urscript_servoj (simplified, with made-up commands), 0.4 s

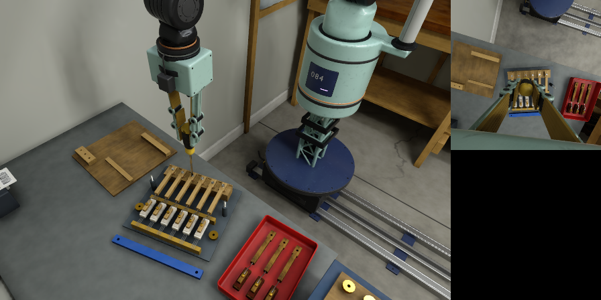R joints 4 41 100 0 39 168, 816 -49 225, 0 0 -100, -14 99 0, 31. Torso joints 148. Base. Camera 1207 422 785, -53 -46 -72, -66 75 1
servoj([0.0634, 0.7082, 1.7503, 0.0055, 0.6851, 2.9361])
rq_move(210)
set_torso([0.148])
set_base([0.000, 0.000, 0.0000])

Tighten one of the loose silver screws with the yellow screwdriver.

servoj([0.0608, 0.6976, 1.7504, -0.0034, 0.6892, 2.6402])
rq_move(224)
set_base([0.000, 0.000, -0.0003])
